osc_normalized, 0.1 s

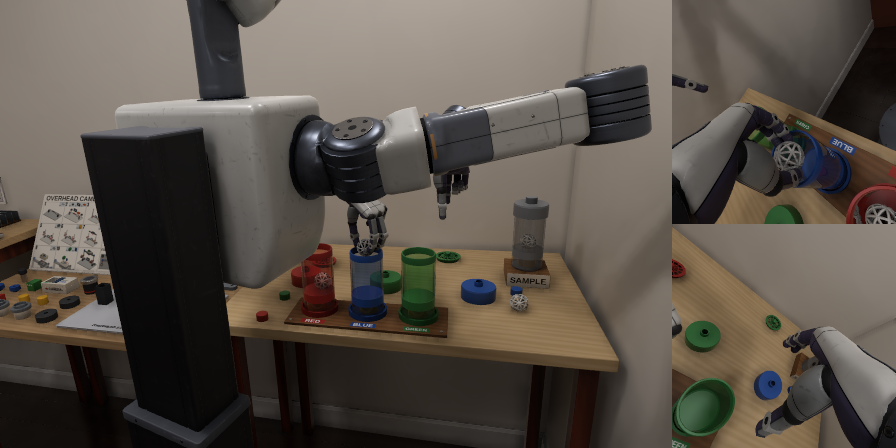R 505 -221 1094, 4 1 -100, 96 26 4, 96, tips 15 -12 123, 24 106 124, 7 107 125, -10 41 66, -22 40 60. L 414 -61 1009, 0 0 -100, 27 96 0, 34, tips 15 -20 125, 24 -69 126, 6 -69 125, -10 -43 56, -22 -42 51. Base. Camera -520 -517 1391, 83 47 -30, 48 -87 -5

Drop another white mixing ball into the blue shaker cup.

[0.000, 0.000, 0.000, 0.000, 0.000, 0.000, -1.00, 0.000, 0.000, 0.000, 0.000, 0.000, 0.000, 0.000, 0.000, 0.000, 0.000, 0.000, 0.000, 0.000, 0.000, 0.000, 0.000, 0.000, 0.006, 0.000, 0.000, 0.000, 0.59, -0.006, 0.037, 0.006, -0.001, -0.013, 0.006, -0.001, -0.013, 0.006, 0.000, 0.000, 0.000, 0.000, 0.000, 0.000, 0.000, 0.000, 0.000]
